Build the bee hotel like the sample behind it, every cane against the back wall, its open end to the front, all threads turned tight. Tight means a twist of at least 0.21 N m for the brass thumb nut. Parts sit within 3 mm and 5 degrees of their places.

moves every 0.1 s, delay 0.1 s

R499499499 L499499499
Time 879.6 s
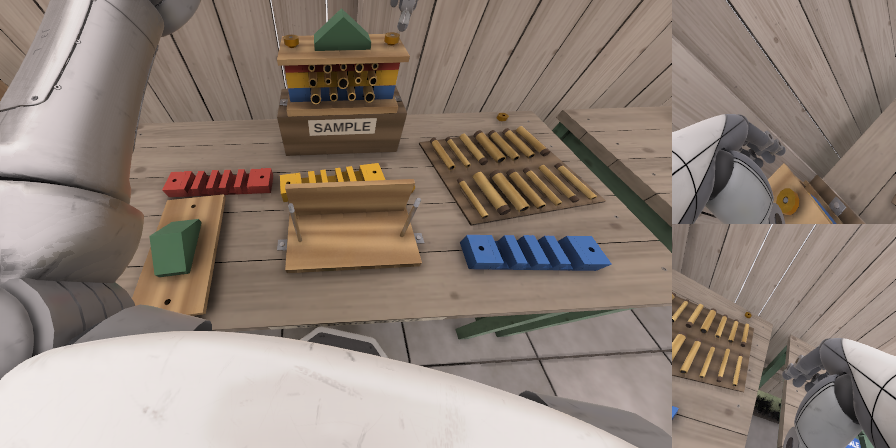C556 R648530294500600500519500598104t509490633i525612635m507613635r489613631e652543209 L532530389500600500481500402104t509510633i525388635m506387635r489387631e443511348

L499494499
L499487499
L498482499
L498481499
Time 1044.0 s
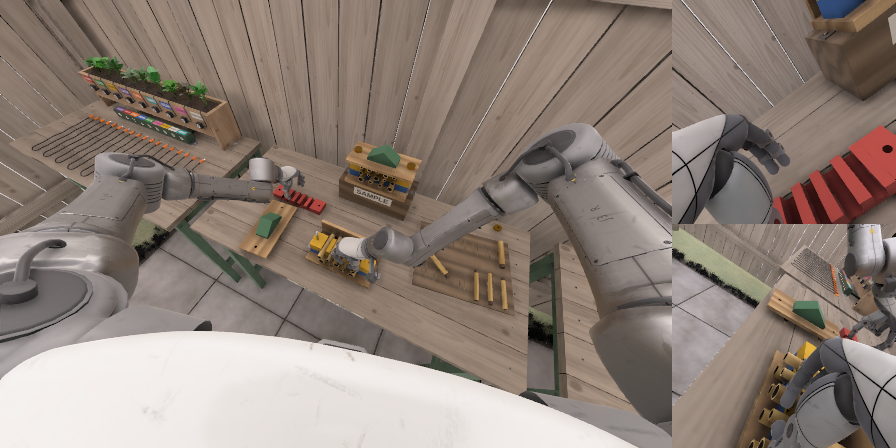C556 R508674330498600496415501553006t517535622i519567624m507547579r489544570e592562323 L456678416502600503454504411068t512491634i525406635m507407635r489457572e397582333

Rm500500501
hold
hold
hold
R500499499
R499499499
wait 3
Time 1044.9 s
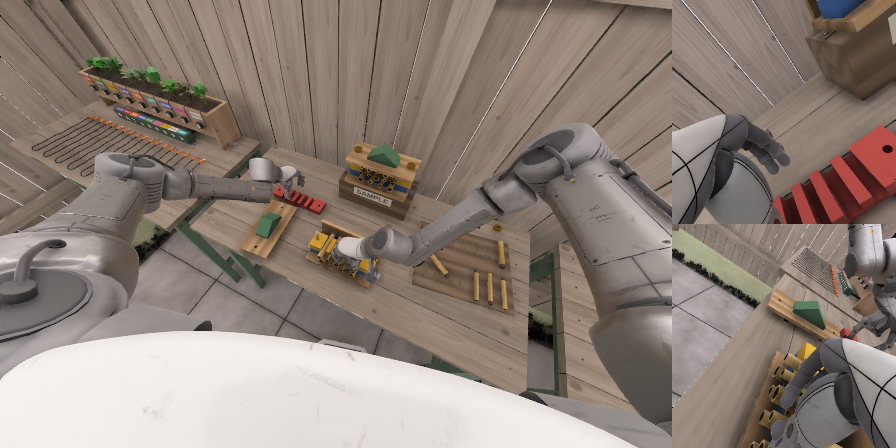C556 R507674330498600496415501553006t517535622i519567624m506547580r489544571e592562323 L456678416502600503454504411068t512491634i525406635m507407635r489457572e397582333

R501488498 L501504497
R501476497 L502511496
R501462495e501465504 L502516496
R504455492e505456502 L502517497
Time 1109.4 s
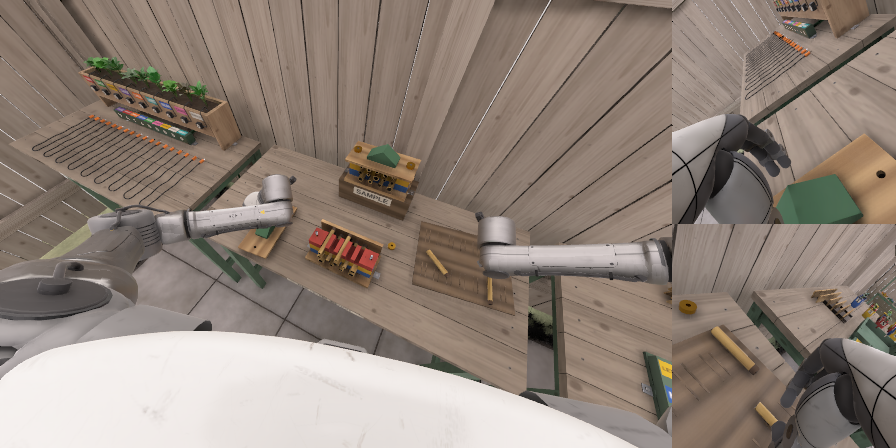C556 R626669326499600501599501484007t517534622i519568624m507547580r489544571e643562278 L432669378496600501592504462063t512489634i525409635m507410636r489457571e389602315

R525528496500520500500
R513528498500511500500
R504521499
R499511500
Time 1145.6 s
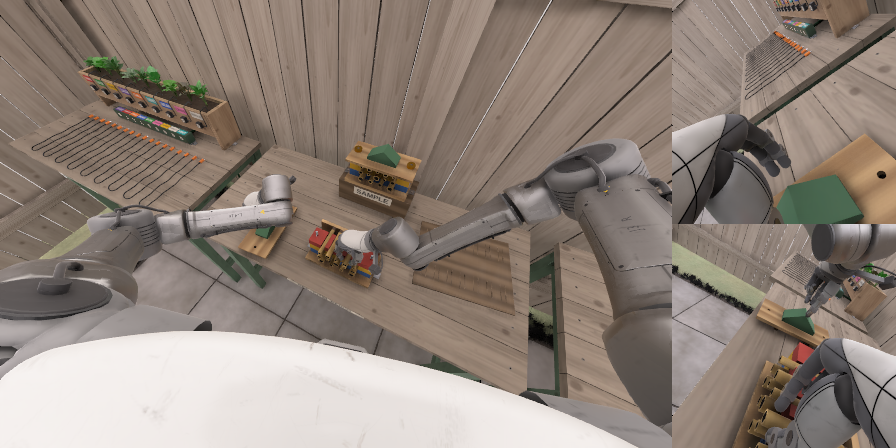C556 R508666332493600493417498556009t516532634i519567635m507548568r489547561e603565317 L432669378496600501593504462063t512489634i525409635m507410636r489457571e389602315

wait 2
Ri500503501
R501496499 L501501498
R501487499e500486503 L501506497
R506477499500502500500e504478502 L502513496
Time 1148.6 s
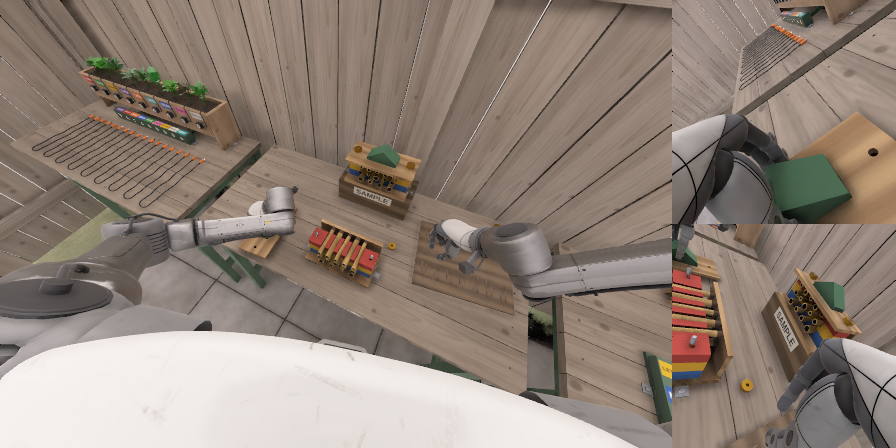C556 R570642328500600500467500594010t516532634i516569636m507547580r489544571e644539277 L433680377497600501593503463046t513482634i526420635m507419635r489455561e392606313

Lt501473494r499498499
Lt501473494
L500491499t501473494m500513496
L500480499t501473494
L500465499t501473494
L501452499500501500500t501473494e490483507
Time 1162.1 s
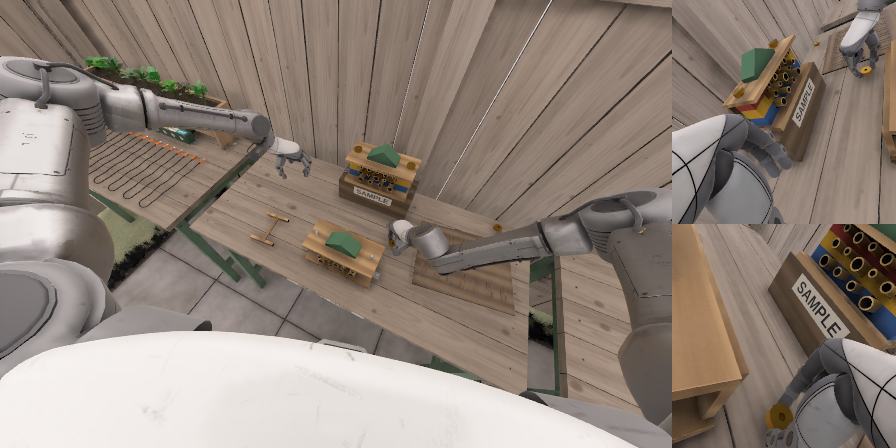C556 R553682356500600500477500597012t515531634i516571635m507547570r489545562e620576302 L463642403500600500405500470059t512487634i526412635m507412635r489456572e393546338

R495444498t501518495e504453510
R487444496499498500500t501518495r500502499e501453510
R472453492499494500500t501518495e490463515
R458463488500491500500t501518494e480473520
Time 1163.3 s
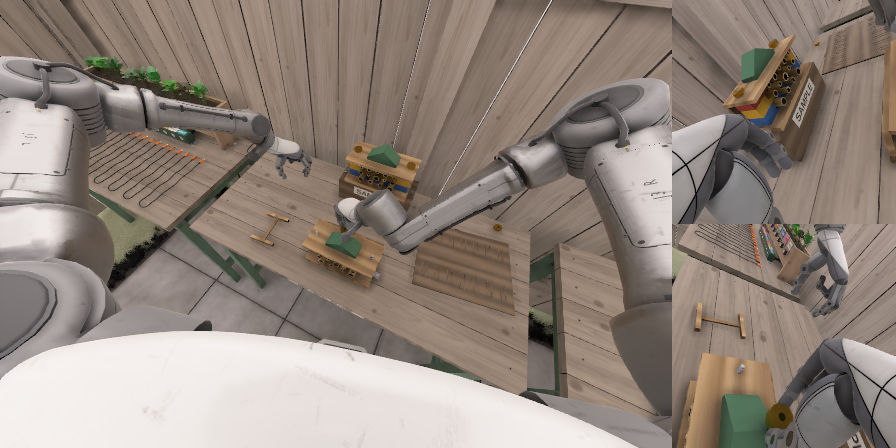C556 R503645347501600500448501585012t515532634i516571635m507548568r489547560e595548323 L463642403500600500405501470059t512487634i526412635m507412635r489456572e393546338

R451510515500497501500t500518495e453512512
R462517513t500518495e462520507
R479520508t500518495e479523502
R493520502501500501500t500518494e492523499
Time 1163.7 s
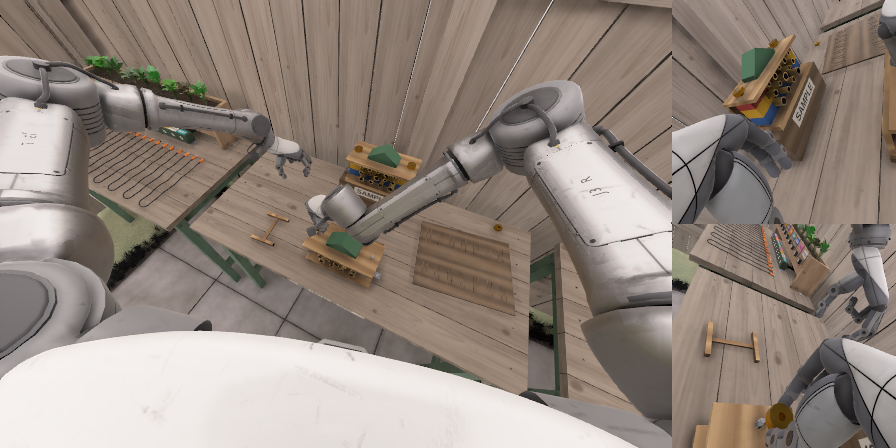C556 R484650353501600499445501583012t515532634i516571635m507548568r489547560e575551329 L463642403501600500405501470059t512487634i526412635m507412635r489456572e393546338

R502514499t500518494e500517498
R503505499t500518494e501507499
Rt500517495
Rt499517495
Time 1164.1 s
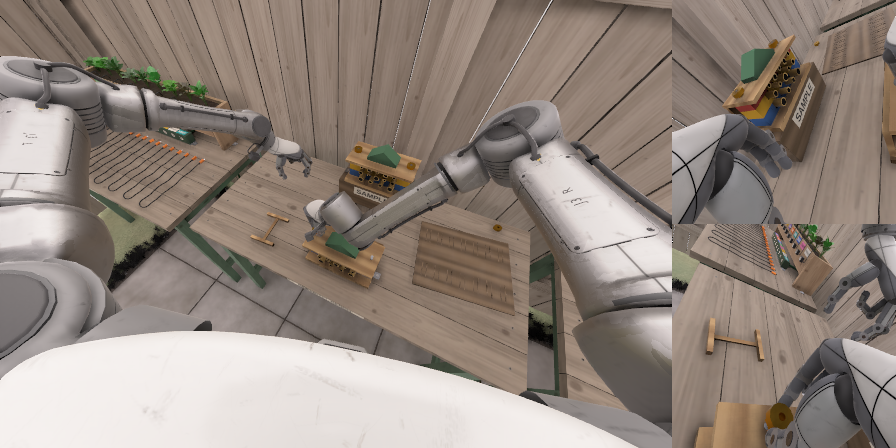C556 R484656354500600500445500583012t515532634i516571635m507548568r489547560e573557329 L463642403500600500405500470059t512487634i526412635m507412635r489456572e393546338

Rt499517495
Rt499518495
Rt499518495
R503498498t499518495
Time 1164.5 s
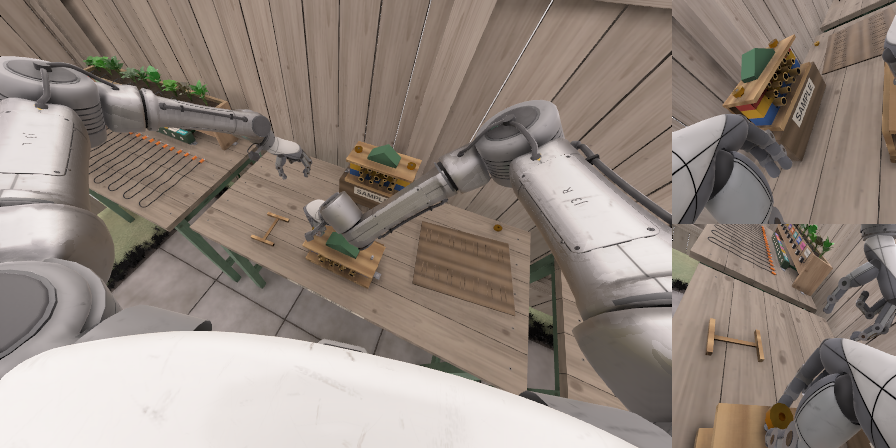C556 R484656354500600500445500583012t515531634i516571635m507548568r489547560e573557329 L463643403501600500405501470059t512487634i526412635m507412635r489456572e393546338

Rt499518494
Rt499518494
Rt499518494
Rt499517495
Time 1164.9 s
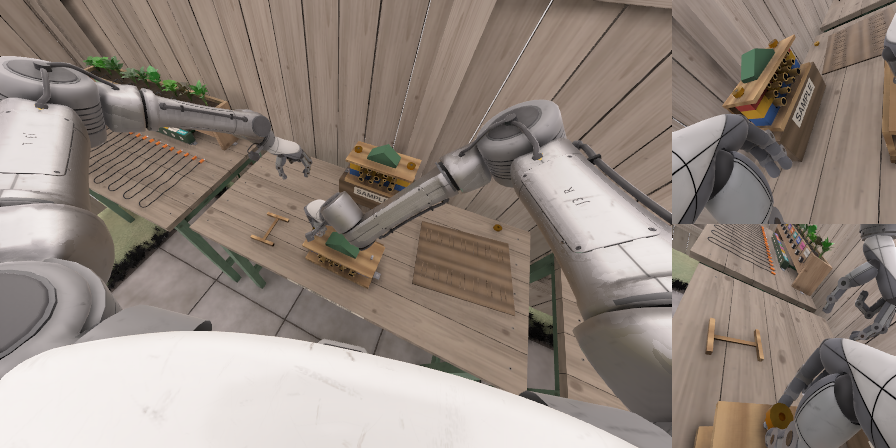C556 R484655353500600500445500584012t515532634i516571635m507548568r489547560e574557329 L463642403500600500405501470059t512487634i526412635m507412635r489456572e393546338

R500501500t499517495
R500503500t499517495
R500503500t499518495
Rt499518495
Rt499518495
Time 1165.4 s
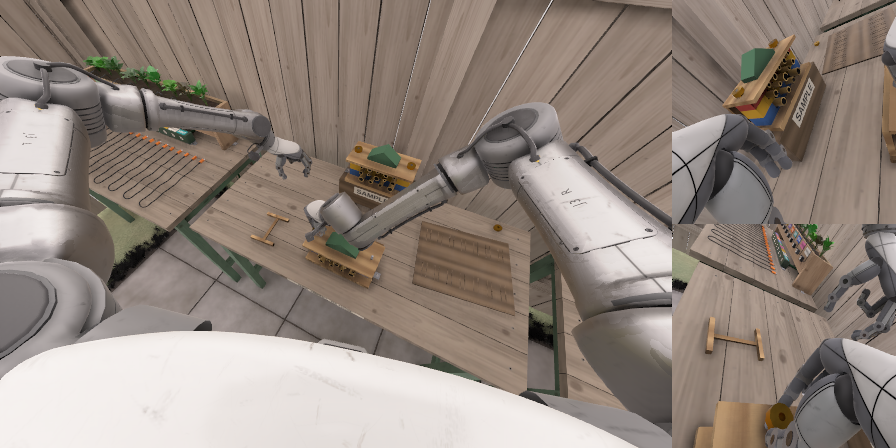C556 R484657354500600500445500584012t515532634i516571635m507548568r489547560e573558328 L463642403500600500405501470059t512487634i526412635m507412635r489456572e393546338

Rt499518495
Rt499518494
R501499498t498518494
Rt498518494
Rt498517495i503481494
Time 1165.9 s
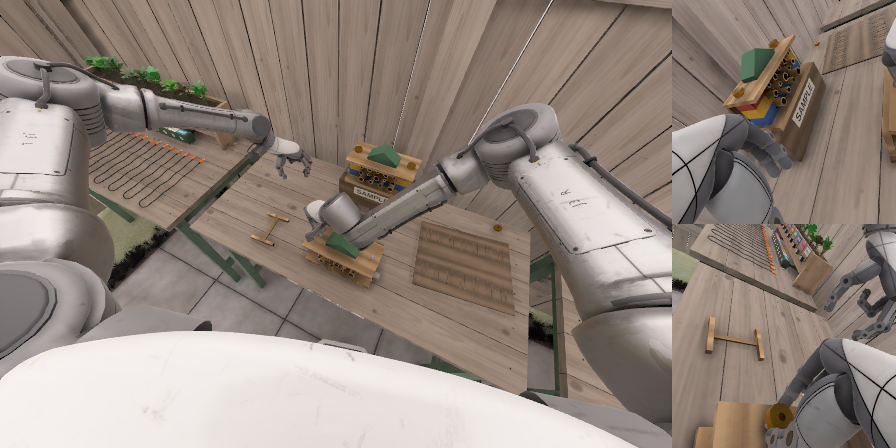C556 R484657354500600500445500584012t515532634i516571635m507548568r489547560e573558328 L463642403500600500405501470059t512487634i526412635m507412635r489456572e393546338

Rt498517495
Rt498518495
Rt498518495
Rt498518495
R501500498t498518494
R501503498t498518494
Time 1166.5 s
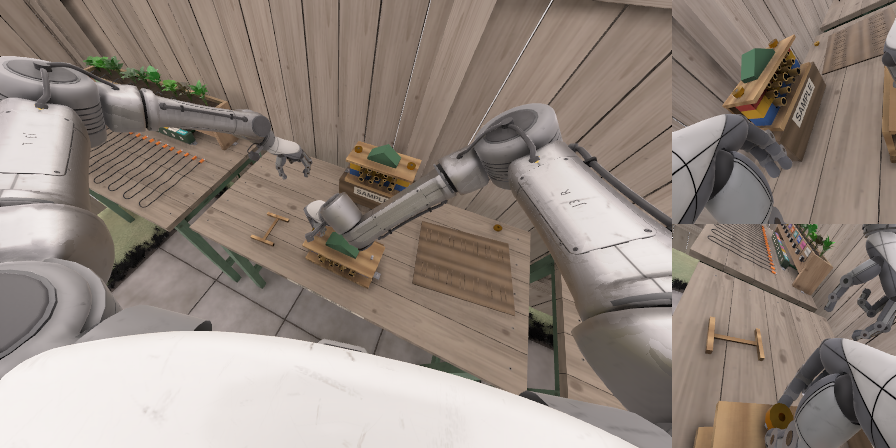C556 R484657354500600500445500584012t515531634i516570635m507548568r489547560e573558328 L463642403500600500405501470059t512487634i526412635m507412635r489456572e393546338

R501504498t498518494
Rt498518495
Rt498517495
Rt498517495
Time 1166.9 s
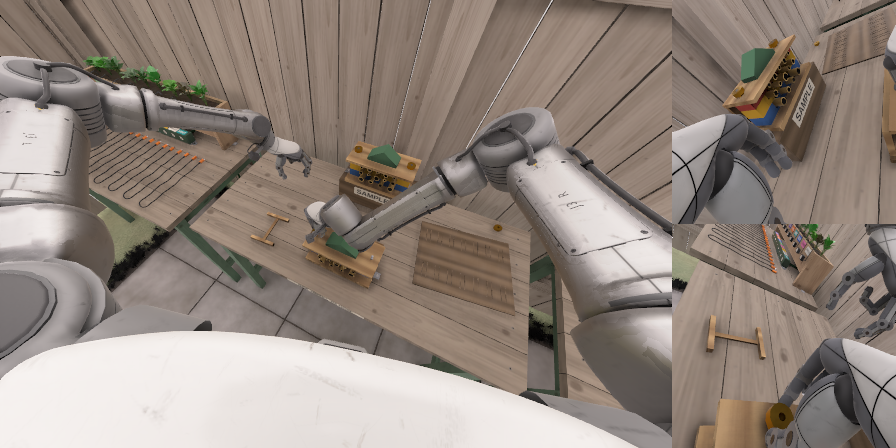C556 R484658354500600500445500584012t515532634i516571635m507548568r489547560e573560328 L463643403501600500405501470059t512487634i526412635m507412635r489456572e393546338

Rt498518495
R501501499t498518495
R502504499t497518494
R501505498t497518494
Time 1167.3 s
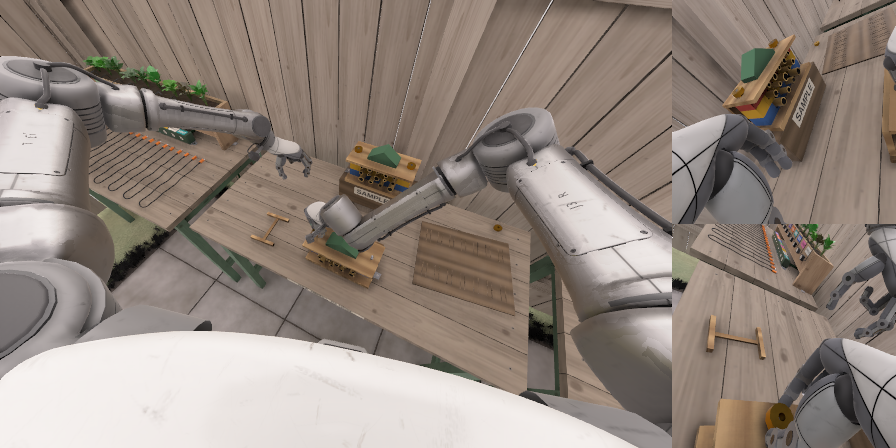C556 R484658354500600500445500584012t515531634i516570635m507548568r489547560e573560328 L463642403500600500405501470059t512487634i526412635m507412635r489456572e393546338

R501503498t497518494
Rt497517495
Rt497517495i504480494
Rt497517495
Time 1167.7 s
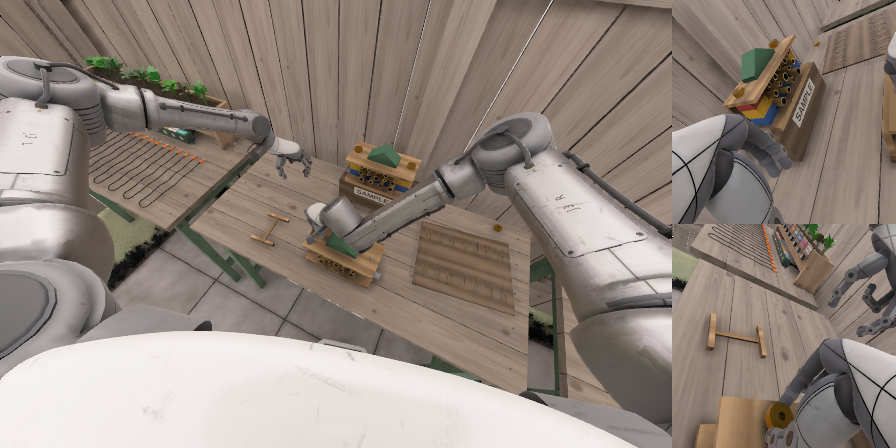C556 R484660354500600500445500583011t516532634i516571635m507548568r489547560e573561328 L463642403501600500405501470059t512487634i526412635m507412635r489456572e393546338

R501500498500508500500t497517495
R501500498500522500500t497517495e488509500
R501500498500533500500t497517494i502481493
R501500498500537499500t497517494e477516499
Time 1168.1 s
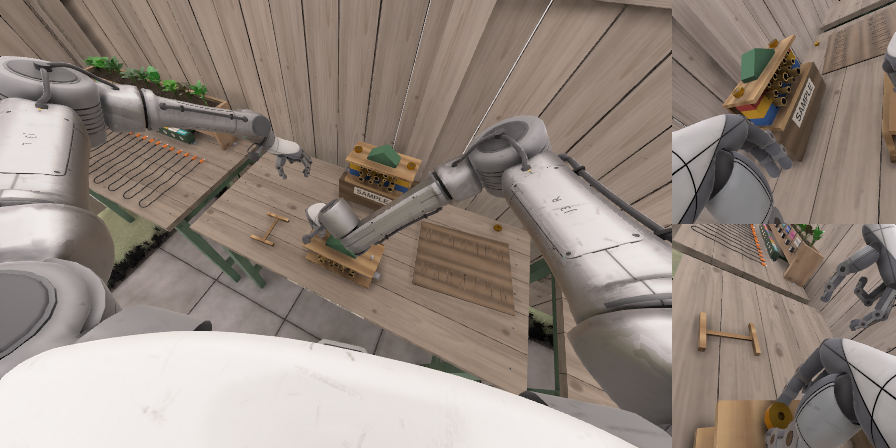C556 R484660354500600500457500590012t515532634i518570635m507548568r489547560e571563328 L463642403500600500405501470059t512487634i526412635m507412635r489456572e393546338

R501500497500537499500t497518495
R501500497500538499500t497518494i501482494e474521496
R501500497500530499500t499509498i501491498
R501500497501515499500t500500499i501500500
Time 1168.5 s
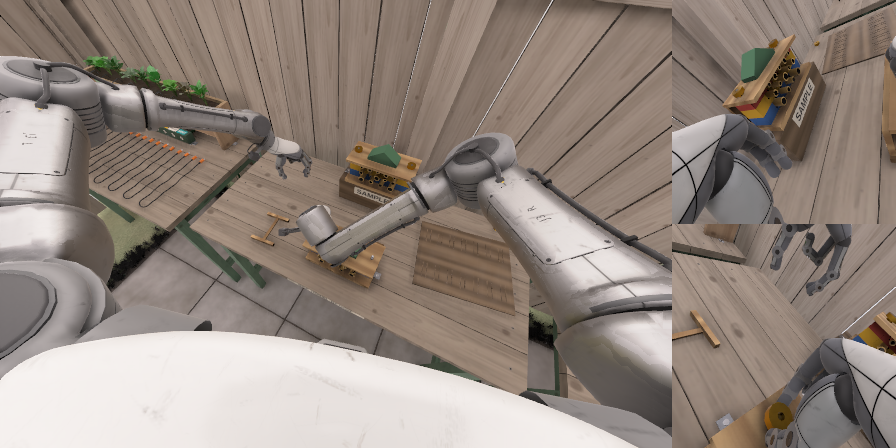C556 R484660354500600500508500600012t515531634i518570635m507548568r489547560e563570327 L463643403501600500405501470059t512487634i526412635m507412635r489456572e393546338

Rt500499500i501500500
R502500498500501500500t500499500i501500500
Rt500499500i500500499
Rt500499500i500500499
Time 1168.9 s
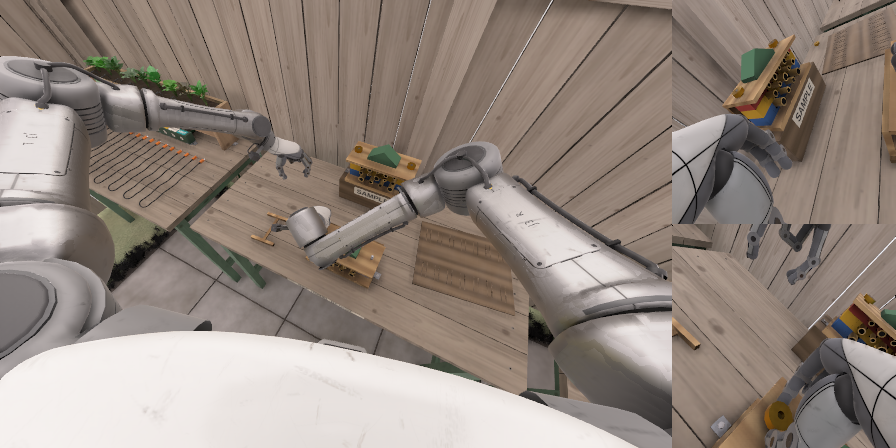C556 R484660354500600500521500598014t515530633i518573635m507548568r489547560e560573326 L463643403500600500405501470059t512487634i526412635m507412635r489456572e393546338

Rt500498500i500501500
hold
hold
R492497501t500498501i498501501m499499512r500496511
R485497503t500502500i498499500e483497501
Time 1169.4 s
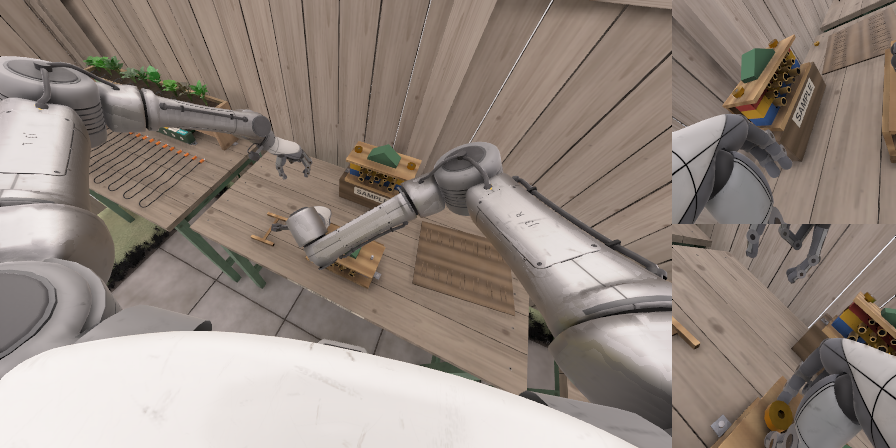C556 R484660354500600500522500598017t515528633i518574635m507548568r489547560e560573326 L463643403501600500405501470059t512487634i526412635m507412635r489456572e393546338

R486497497t500508499i499493498m500499508r500498507e485499500
R496498490t500499500i499500499m500500502r500500503e494500500
R514499488m500500502
R529499492t499495501i499504501
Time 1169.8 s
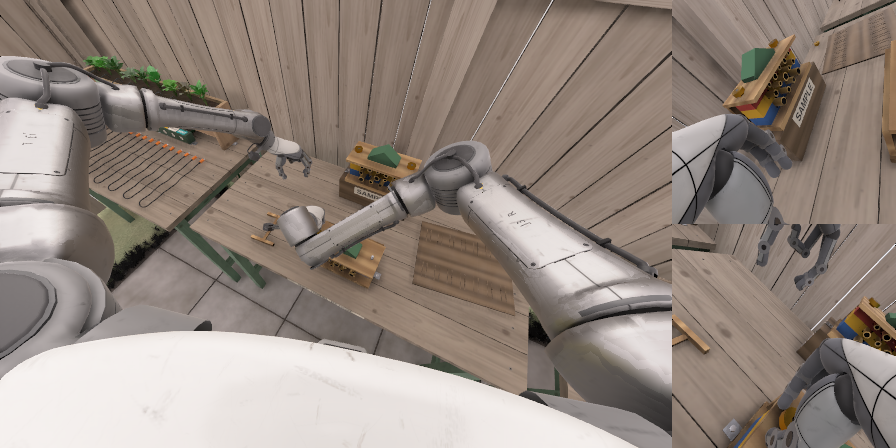C556 R480659353500600500522500598010t516532633i517571634m507547578r489544570e556572326 L463643403501600500405501470059t512487634i526412635m507412635r489456572e394546338

R528500504
R514500514
R490499517e486498501
R473499509
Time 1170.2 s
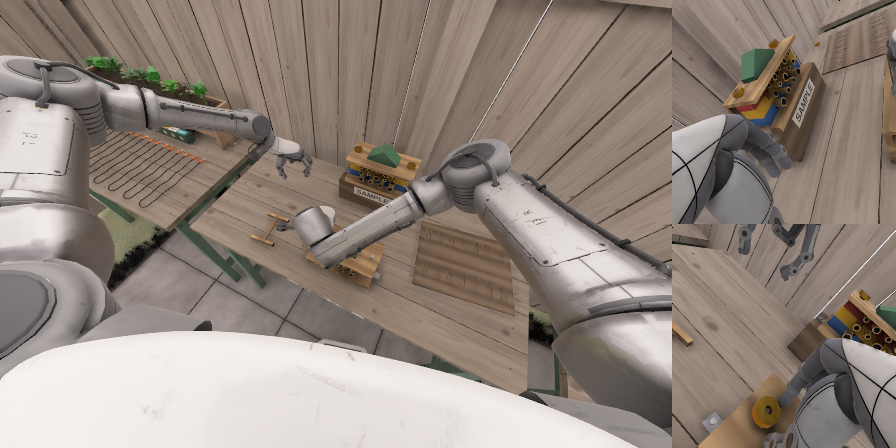C556 R487659355500600500521500598018t515527634i516576635m507546580r489543571e563572327 L463642403500600500405500470059t512487634i526412635m507412635r489456572e393546338

R473498494
R489499483t501507499
R512500481
R529499488t500501500e523496501
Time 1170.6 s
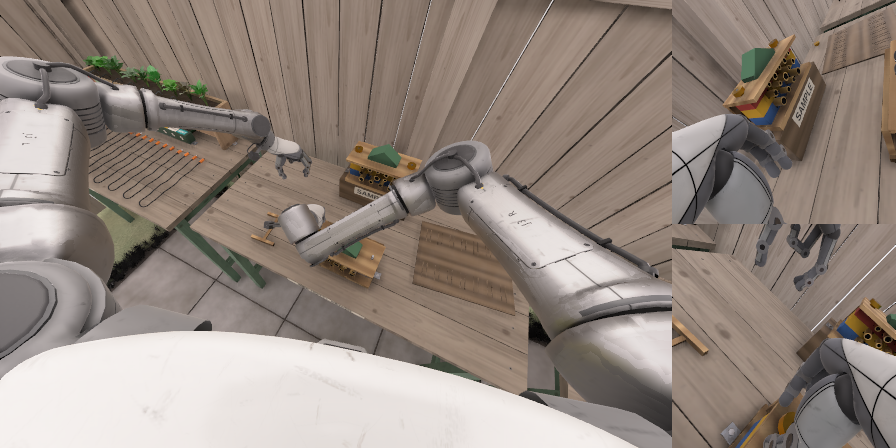C556 R480659354500600500521500598018t515526634i516575635m507546580r489543571e557573326 L463643403501600500405501470059t512487634i526412635m507412635r489456572e394546338

R528499503
R513499515i500494499
R489500517
R472499509i500499500e473502500
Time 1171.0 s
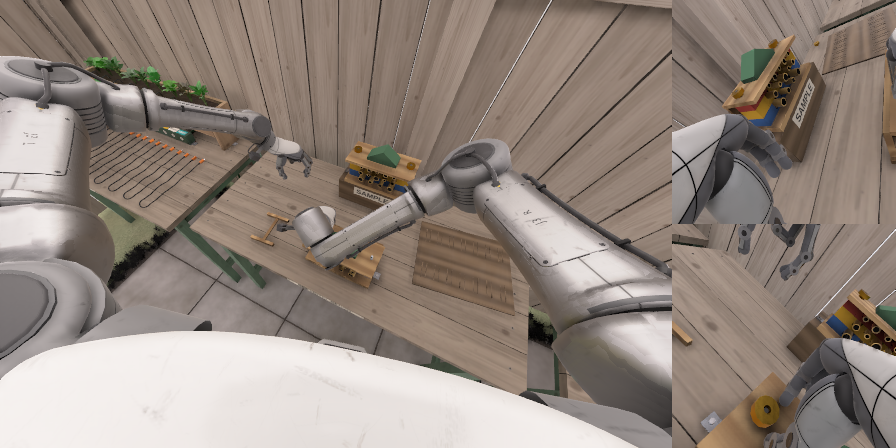C556 R487660355500600500522500598018t515527634i516575635m507547580r489543571e562572327 L463642403500600500405500470059t512487634i526412635m507412635r489456572e393546338

R474498494e476501500
R489499483t501507499
R512499480
R529499488t500501500
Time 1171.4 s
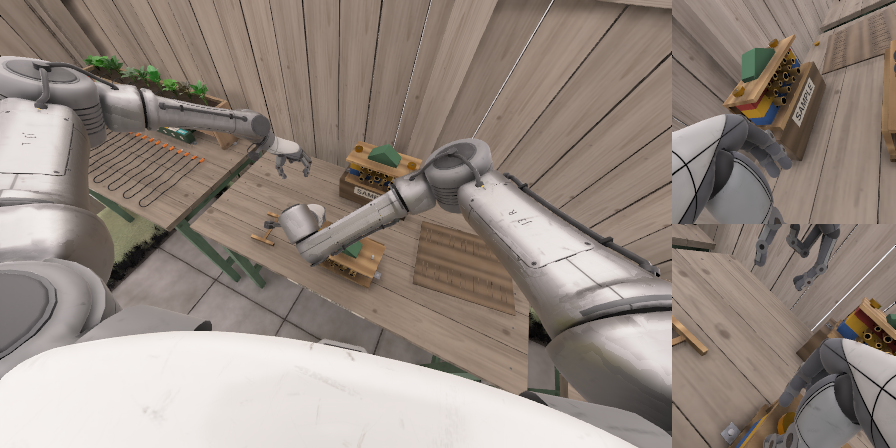C556 R480659354500600500521500598018t515527634i516575635m507547580r489543571e557572326 L463642403501600500405501470059t512487634i526412635m507412635r489456572e394546338

R528500503t500499500
R513500515t500499500i500494499e506495501
R489499517
R472499509i500499500
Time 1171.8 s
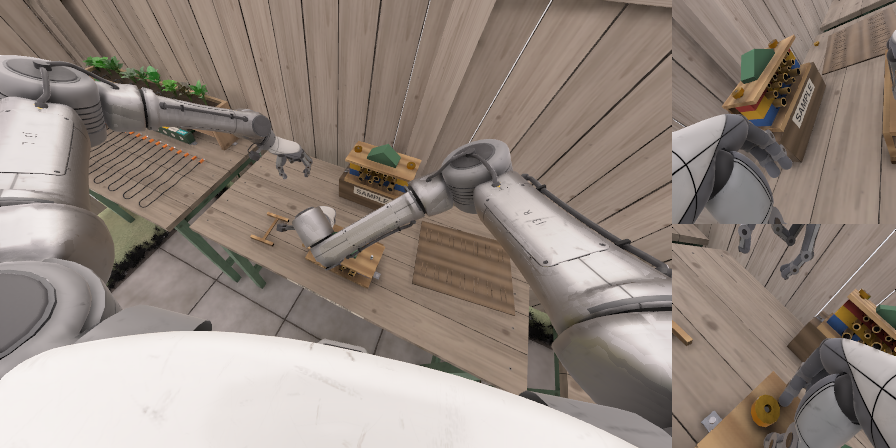C556 R487660355500600500522500598018t515527634i516575636m507547580r489543571e562571327 L463642403500600500405500470059t512487634i526412635m507412635r489456572e392546338

R474498494
R489498483t501507499
R512499480e510501500
R529499488t500501500e520495502
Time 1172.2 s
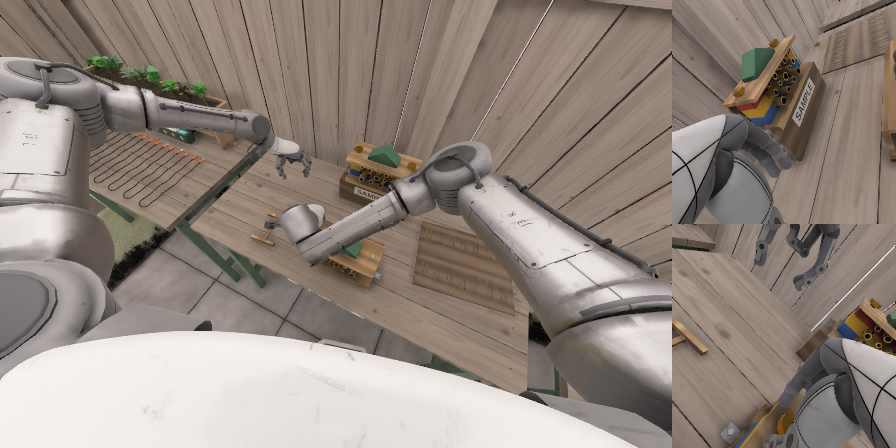C556 R480660354500600500521500598018t515526634i517575636m507547580r489543571e557573326 L463643403501600500405501470059t512487634i526412635m507412635r489456572e394546338

R527500503
R513500515i499494499
R490499517
R473499509i500499500
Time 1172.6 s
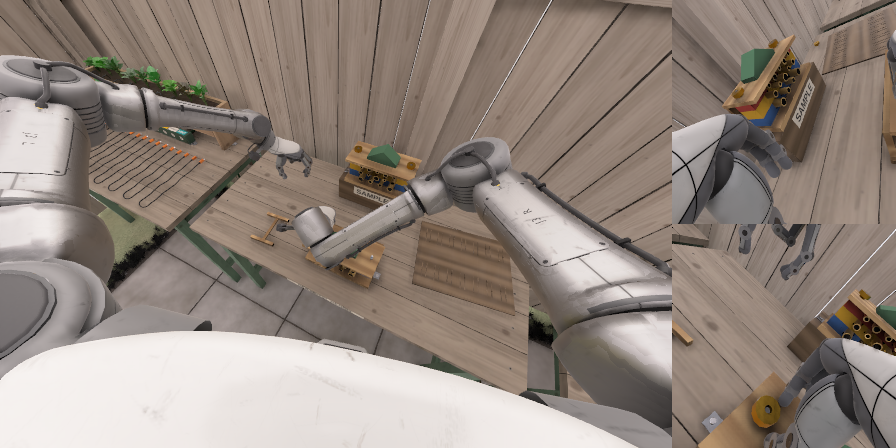C556 R487660355500600500521500598017t515527634i516575636m507547580r489543571e562571327 L463642403500600500405500470059t512487634i526412635m507412635r489456572e393545338

R473498494e476503499
R488499483t501507499
R512499480
R529499488t500501500
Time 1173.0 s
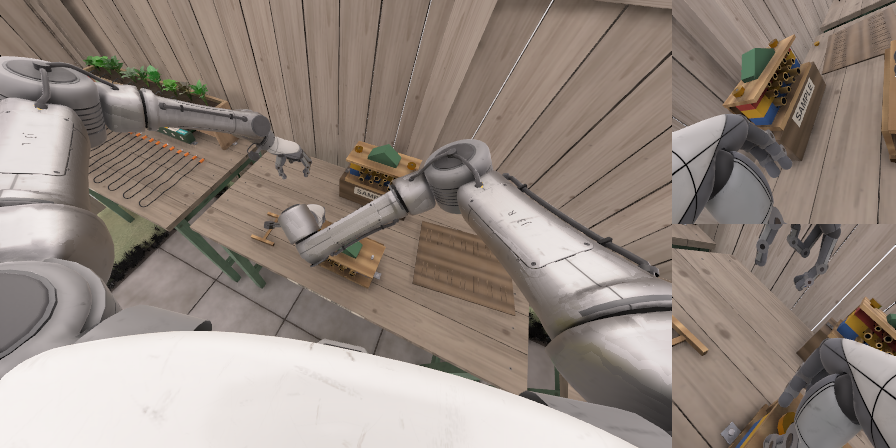C556 R480660354500600500521500598018t515527634i517574636m507547580r489543571e556572326 L463642403501600500405501470059t512487634i526412635m507412635r489456572e394546338

R528500503e520495501
R513500515t500499500i499494499
R489499517
R472499509
